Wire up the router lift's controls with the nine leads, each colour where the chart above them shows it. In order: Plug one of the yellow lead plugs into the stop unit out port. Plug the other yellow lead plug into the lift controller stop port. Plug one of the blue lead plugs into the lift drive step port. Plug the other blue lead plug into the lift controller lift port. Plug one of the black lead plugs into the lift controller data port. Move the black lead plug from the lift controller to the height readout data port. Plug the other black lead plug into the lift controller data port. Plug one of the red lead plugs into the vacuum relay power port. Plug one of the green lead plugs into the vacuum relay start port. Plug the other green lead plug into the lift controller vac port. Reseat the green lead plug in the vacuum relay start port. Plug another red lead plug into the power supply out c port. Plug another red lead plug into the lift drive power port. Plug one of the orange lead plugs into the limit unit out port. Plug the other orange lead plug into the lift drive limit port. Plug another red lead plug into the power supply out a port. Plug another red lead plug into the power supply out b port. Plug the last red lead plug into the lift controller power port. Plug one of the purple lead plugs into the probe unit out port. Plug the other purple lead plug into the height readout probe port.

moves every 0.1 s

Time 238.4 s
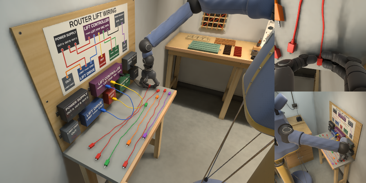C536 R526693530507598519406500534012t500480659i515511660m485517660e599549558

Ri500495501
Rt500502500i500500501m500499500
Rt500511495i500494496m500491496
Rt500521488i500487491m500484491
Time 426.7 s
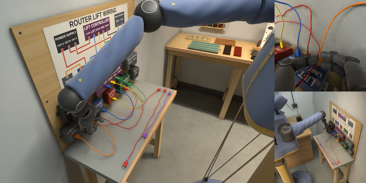C536 R446673413503587550462547420003t500485659i515509659m485513660e516540428

R494498504
R493498505
R493498505e501511499
R491498506e501514499
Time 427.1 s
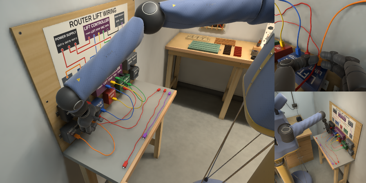C536 R444673414503587550462547420004t500484659i515509659m485512660e516542428

R490499507e501513497
R492499506t500527480i500480487e501510497
Re501506498
R495498504
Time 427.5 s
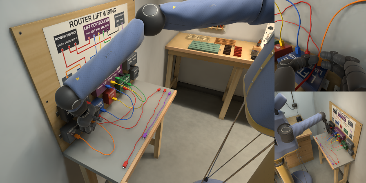C536 R444673415502587550462547420003t500484659i515509659m485513660e516544428

R498498502e500498496
R501498501e499497496
R502498500
R503498500
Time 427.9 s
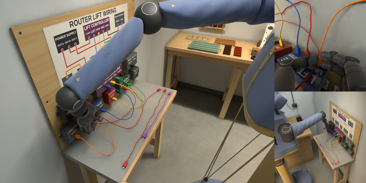C536 R444673414502587550462547420003t500485659i515509659m485513660e516542428

hold
hold
Rt500526481i500480487m500477486
Rt500519486i500487491m500484490
Rt500504495i500502498m500498497
